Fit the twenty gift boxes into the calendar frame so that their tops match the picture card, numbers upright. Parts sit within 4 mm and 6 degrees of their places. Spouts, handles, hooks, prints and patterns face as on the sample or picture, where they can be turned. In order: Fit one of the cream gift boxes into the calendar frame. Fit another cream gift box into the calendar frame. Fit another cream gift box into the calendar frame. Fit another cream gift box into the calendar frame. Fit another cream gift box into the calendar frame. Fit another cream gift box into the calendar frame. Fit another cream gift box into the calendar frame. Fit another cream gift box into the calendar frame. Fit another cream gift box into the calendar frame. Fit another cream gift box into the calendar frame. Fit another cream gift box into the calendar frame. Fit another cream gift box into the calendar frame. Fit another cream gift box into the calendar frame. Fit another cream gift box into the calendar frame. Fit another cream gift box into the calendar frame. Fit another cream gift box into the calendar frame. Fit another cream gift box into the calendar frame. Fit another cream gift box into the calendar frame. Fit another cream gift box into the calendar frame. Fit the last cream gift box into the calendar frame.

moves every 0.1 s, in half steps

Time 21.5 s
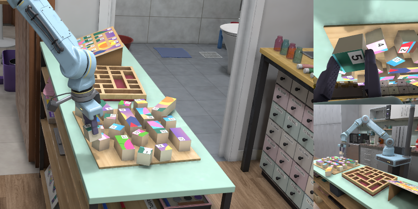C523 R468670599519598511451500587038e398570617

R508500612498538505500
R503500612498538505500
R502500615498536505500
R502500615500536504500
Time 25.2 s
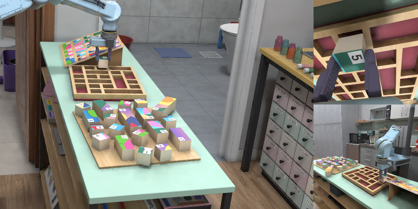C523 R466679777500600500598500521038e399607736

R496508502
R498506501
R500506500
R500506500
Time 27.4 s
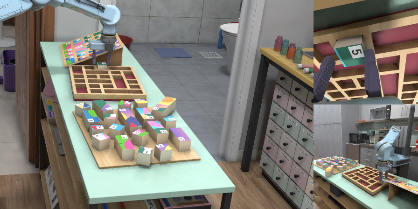C523 R466681777500600500598500521048e399607736

R511452459500506500500
R520466430500508500500
R528484402500510500500e504454471
R532494387500512500500
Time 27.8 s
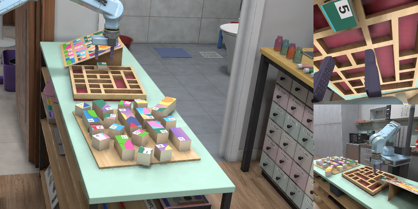C523 R470673763501600500599499515048e399597731

R534500377500514500500
R534500374500516500500
R536500373498516501500
R536500373498514501500
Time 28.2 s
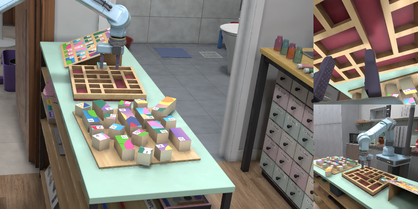C523 R478673735500600500600500504048e405590721

R535500376500514500500
R535500376500514500500
R535500376500514500500
R534500374500514500500
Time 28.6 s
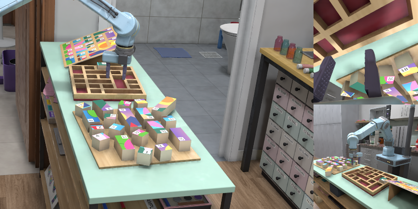C523 R486673709500600500600500494048e412588708

R536498373500514500500
R536500378500514500500
R530506392500512500500
R523512415500510500500
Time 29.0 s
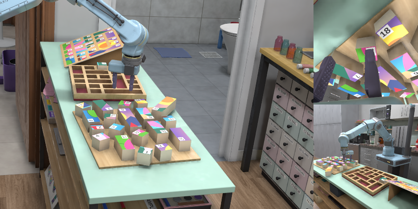C523 R494674682500600500599500484048e420590694

R515522448
R507526474500504500500
R503522492
R501514497
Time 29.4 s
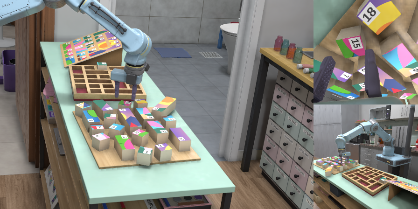C523 R496678675500600500598500480048e423593690

hold
hold
hold
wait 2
R499500503
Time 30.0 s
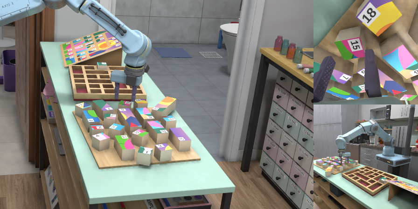C523 R496679675500600500598500480048e424594690

hold
hold
hold
R501506497
R501512497499500498500
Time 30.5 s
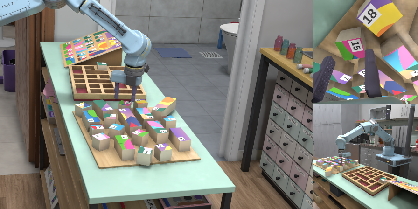C523 R496679675500600500598500480048e424594690

R500520500
R498524501
R498524501
R497518499500500500492
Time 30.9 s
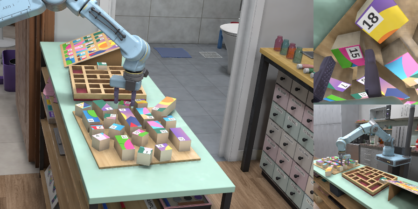C523 R496684675501600500598499480048e424596691

R496512500
R496506500500500500490
hold
hold
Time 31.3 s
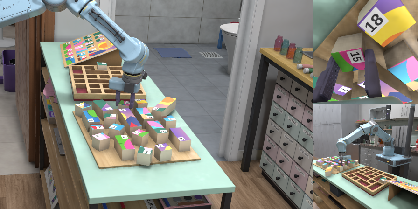C523 R495686675501600500598499480039e424596691

hold
R501500502500500500494
hold
R500498500
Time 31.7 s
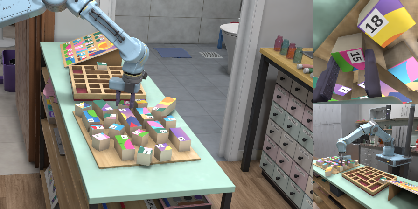C523 R495686675501600500598499480038e424596691

R500490500
R500480500
R500458500
R498440501
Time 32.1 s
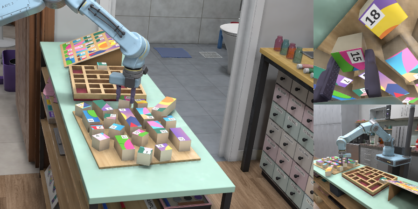C523 R495679675501600500598499480038e423594691

R493438508500498500500
R484452521500494500500
R465474546499490503500
R445490569499486503500
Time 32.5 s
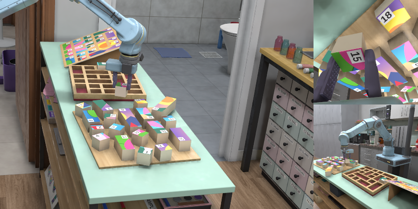C523 R489671682500600500599500486038e418586694

R431498587500484500500
R425500597500482500500e441460562
R420500601500480500500e438464561
R419500604500480500500
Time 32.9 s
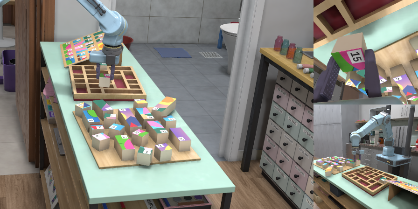C523 R472671703501600500600499500038e405577706

R421498598501480502500
R422500600501480502500
R423500598500480500500
R428502590500482500500
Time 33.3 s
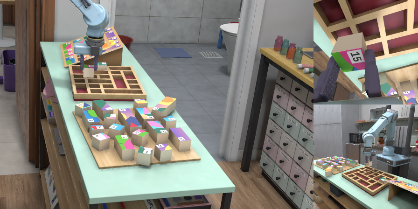C523 R455671725501600500599499515038e392571716

R443510570501486502500
R463520547501492502500
R479530526500496500500
R492536511500498500500
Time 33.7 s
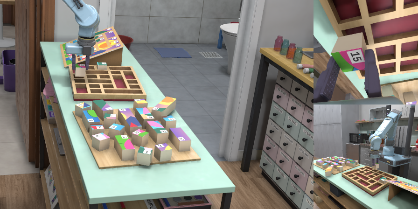C523 R448676734500600500598500521038e387571722

R498528501
R502516499
hold
hold
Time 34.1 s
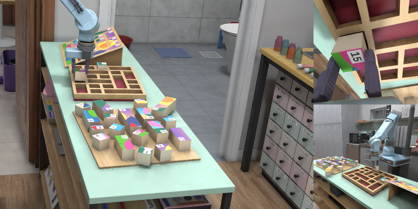C523 R448679734500600500598500521038e388573723

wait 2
R501502497
R502506495
hold
R500504500
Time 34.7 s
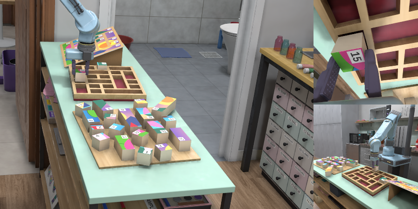C523 R448680733500600500598500521038e389574722

R500506500
R500508500
R500508500
R500508500
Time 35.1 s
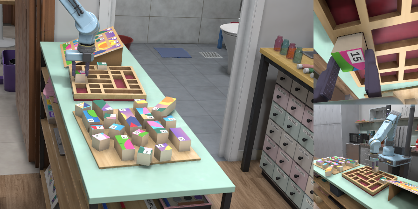C523 R448681733500600500598500521038e389575723

R500510500
R500510500
R500510500
R500510500
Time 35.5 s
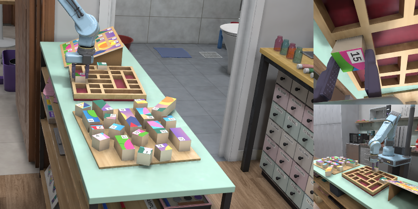C523 R448684733500600500598500521038e390576723

R500510500
R500510500500500500510
hold
hold
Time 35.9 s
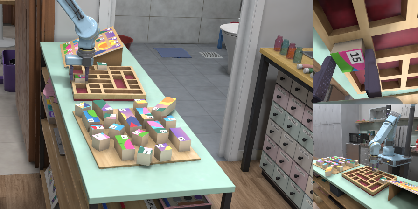C523 R448686733500600500598500521048e391577724

hold
hold
hold
R500492500
R502482499
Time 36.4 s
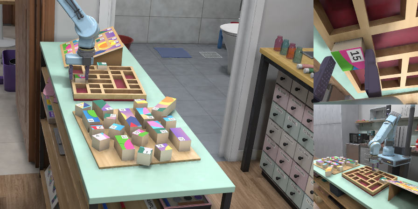C523 R448684733500600500598500521048e391577723

R502462495
R504448485
R508450463500498500500
R515464435500496500500
